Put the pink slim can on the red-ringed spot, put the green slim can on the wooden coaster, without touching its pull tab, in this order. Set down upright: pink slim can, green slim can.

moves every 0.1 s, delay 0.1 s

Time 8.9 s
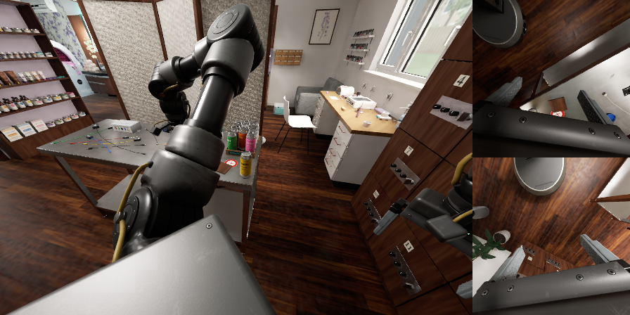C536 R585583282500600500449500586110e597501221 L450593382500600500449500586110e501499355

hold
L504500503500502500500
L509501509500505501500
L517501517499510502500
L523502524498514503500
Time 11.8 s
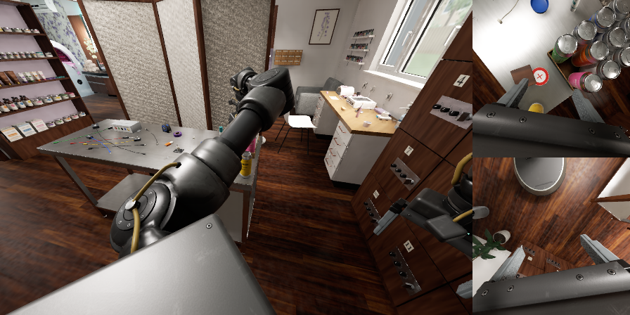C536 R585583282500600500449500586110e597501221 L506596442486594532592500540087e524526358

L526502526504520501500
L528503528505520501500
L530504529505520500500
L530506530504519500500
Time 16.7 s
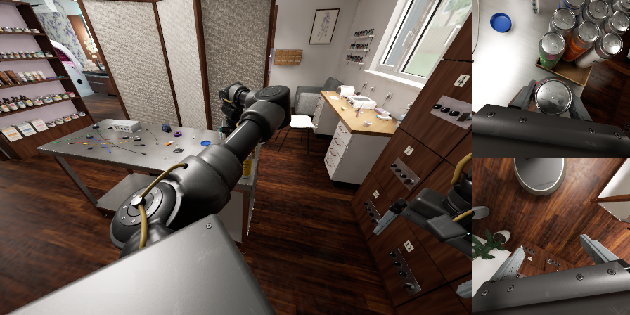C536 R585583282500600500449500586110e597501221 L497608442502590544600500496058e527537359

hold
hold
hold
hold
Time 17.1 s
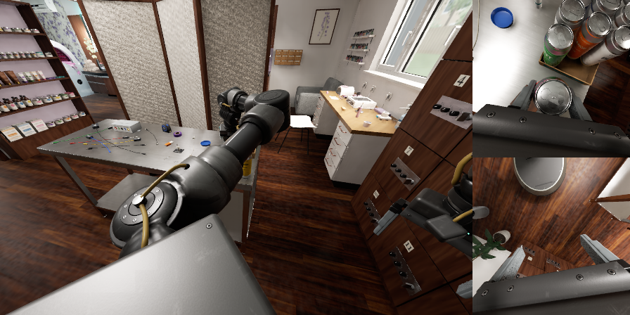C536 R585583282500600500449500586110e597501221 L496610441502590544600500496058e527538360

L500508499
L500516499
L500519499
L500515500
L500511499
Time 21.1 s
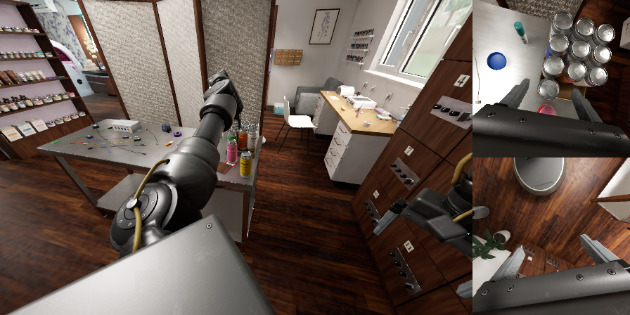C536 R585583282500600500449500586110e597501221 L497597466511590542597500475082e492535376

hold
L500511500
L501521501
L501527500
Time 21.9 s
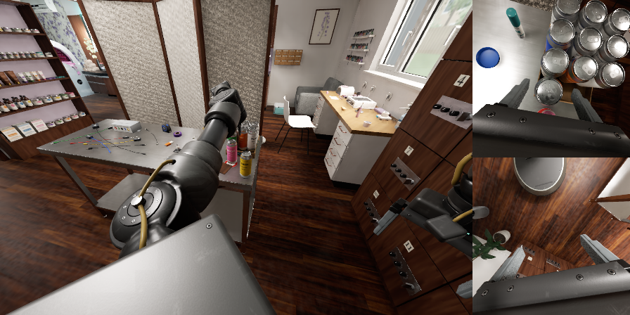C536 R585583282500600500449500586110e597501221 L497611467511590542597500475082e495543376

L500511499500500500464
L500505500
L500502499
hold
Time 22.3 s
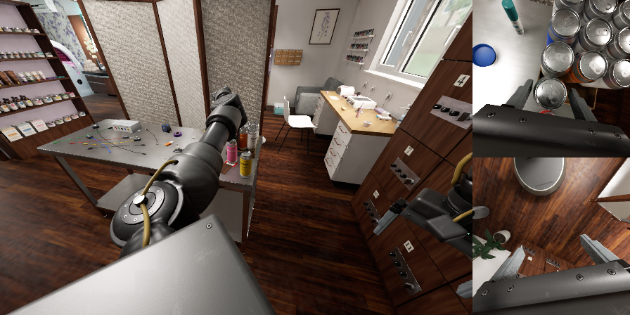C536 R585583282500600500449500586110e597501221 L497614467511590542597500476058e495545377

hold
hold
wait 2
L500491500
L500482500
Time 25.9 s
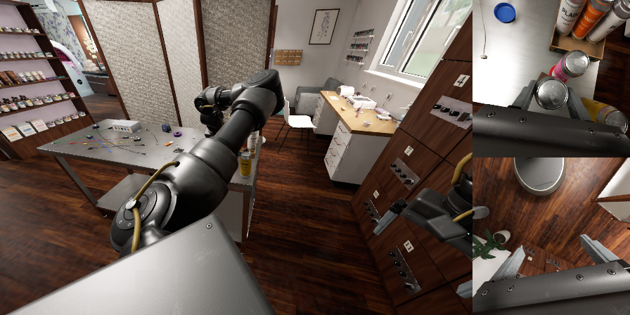C536 R585583282500600500449500586110e597501221 L483610427511590543597500475057e520528361

L500507498
L500503499
hold
hold
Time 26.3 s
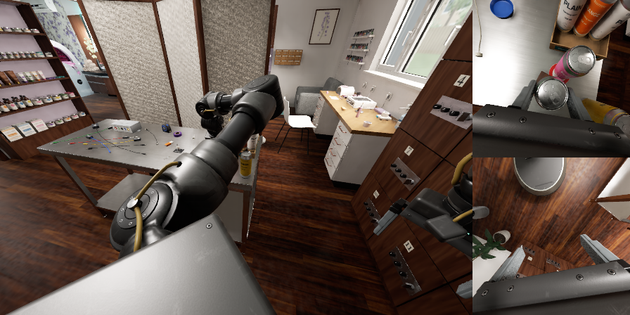C536 R585583282500600500449500586110e597501221 L483613427511590543597500475057e520530362

hold
L500500500500500500520
hold
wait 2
L500500499
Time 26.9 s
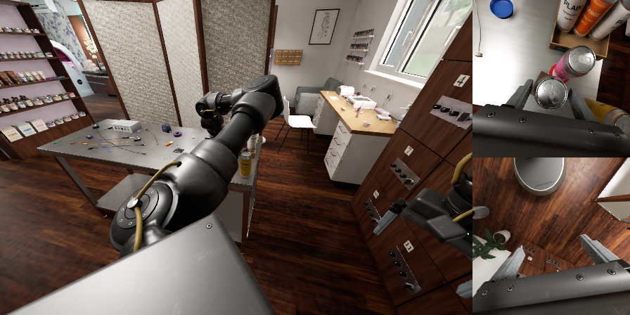C536 R585583282500600500449500586110e597501221 L483613427511590542597500475077e520530362

hold
L500496499
L500488500
L500477500
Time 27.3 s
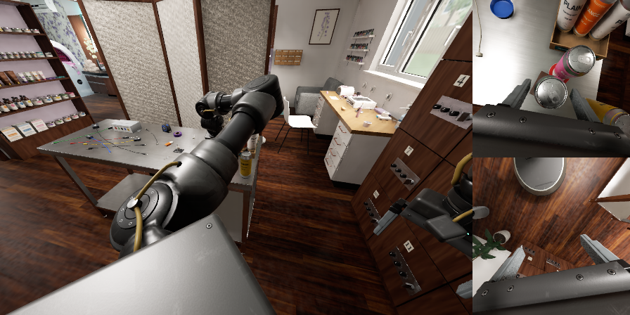C536 R585583282500600500449500586110e597501221 L483611427511590542597500475077e520529362

L500465500
L500456496500500500532
L500450492e497463483
L499452484e496455477
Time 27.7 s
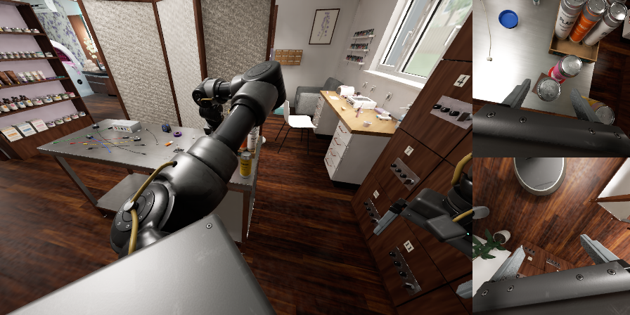C536 R585583282500600500449500586110e597501221 L483596426511590543597500475093e519518357

L497459475e498458475
L498470472e502470478
L498481476e505482483
L500491485
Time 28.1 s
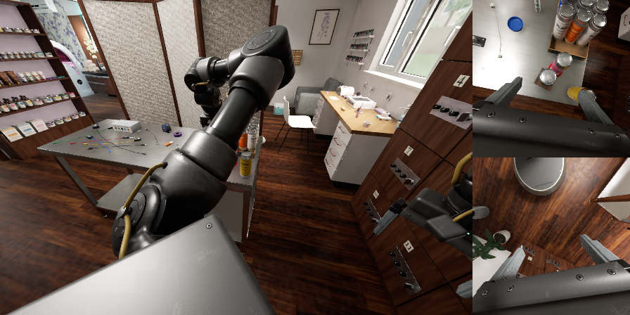C536 R585583282500600500449500586110e597501222 L482583416511590543597500475109e519505349

L500497493
hold
hold
hold
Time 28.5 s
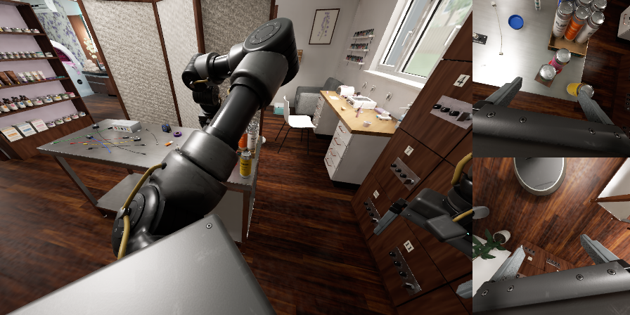C536 R585583282500600500449500586110e597501221 L482583414511590543597500475109e520504348

hold
hold
hold
hold
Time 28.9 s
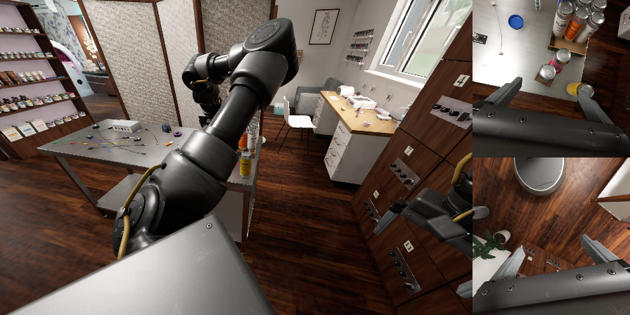C536 R585583282500600500449500586110e597501221 L482583414511590543597500475109e520504348

hold
hold
hold
hold
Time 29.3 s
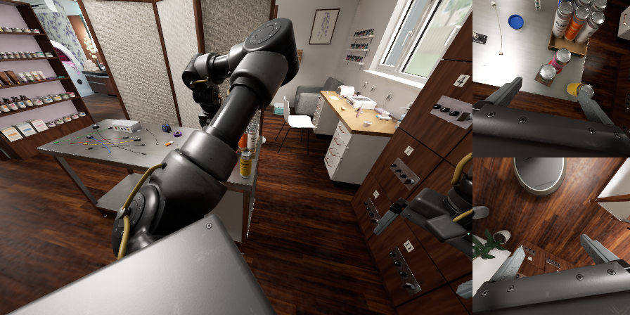C536 R585583282500600500449500586110e597501221 L482583414511590543597500475109e520504348

done
